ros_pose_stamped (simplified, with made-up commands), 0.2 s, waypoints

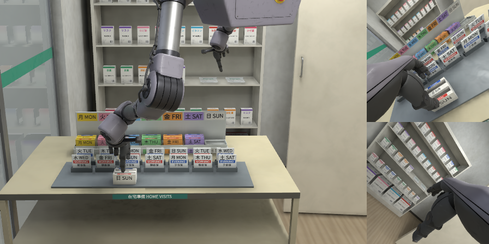R 768 -443 308, 25 -39 -89, 82 -40 41, 96, tips 15 -12 123, 26 105 124, 5 106 125, -16 106 122, -40 102 103. L 290 291 85, 16 -10 -98, -85 49 -19, 65, tips 15 -7 125, 24 -87 125, 5 -86 125, -11 -40 66, -27 -37 59. Base. Camera -1105 860 700, 82 -48 -30, -50 -86 0
right_pose: {position: {x: 0.7678, y: -0.4426, z: 0.3077}, orientation: {x: 0.837, y: 0.492, z: 0.010, w: 0.238}}
right_gripper: {position: 0.0960}
right_thumb: {thumb_x: 0.0150, thumb_y: -0.0121, thumb_z: 0.1231}
right_index: {index_x: 0.0259, index_y: 0.1054, index_z: 0.1244}
right_middle: {middle_x: 0.0050, middle_y: 0.1063, middle_z: 0.1253}
right_ring: {ring_x: -0.0161, ring_y: 0.1062, ring_z: 0.1217}
right_little: {little_x: -0.0397, little_y: 0.1020, little_z: 0.1032}
left_pose: {position: {x: 0.2900, y: 0.2910, z: 0.0847}, orientation: {x: -0.500, y: 0.861, z: -0.082, w: 0.046}}
left_gripper: {position: 0.0648}
left_thumb: {thumb_x: 0.0148, thumb_y: -0.0068, thumb_z: 0.1246}
left_index: {index_x: 0.0241, index_y: -0.0866, index_z: 0.1254}
left_middle: {middle_x: 0.0050, middle_y: -0.0864, middle_z: 0.1254}
left_ring: {ring_x: -0.0113, ring_y: -0.0401, ring_z: 0.0660}
left_little: {little_x: -0.0270, little_y: -0.0372, little_z: 0.0591}
base: {forward: 0.0000, left: 0.0000, turn_left: 0.000}

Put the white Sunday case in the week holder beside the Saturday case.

right_pose: {position: {x: 0.7679, y: -0.4426, z: 0.3077}, orientation: {x: 0.837, y: 0.492, z: 0.010, w: 0.239}}
left_pose: {position: {x: 0.2906, y: 0.2921, z: 0.0583}, orientation: {x: -0.500, y: 0.861, z: -0.083, w: 0.050}}
left_gripper: {position: 0.0563}
left_thumb: {thumb_x: 0.0148, thumb_y: -0.0108, thumb_z: 0.1246}
left_index: {index_x: 0.0241, index_y: -0.0817, index_z: 0.1254}
left_middle: {middle_x: 0.0050, middle_y: -0.0813, middle_z: 0.1254}
left_ring: {ring_x: -0.0114, ring_y: -0.0403, ring_z: 0.0658}
left_little: {little_x: -0.0273, little_y: -0.0372, little_z: 0.0588}
base: {forward: 0.0001, left: 0.0000, turn_left: 0.000}
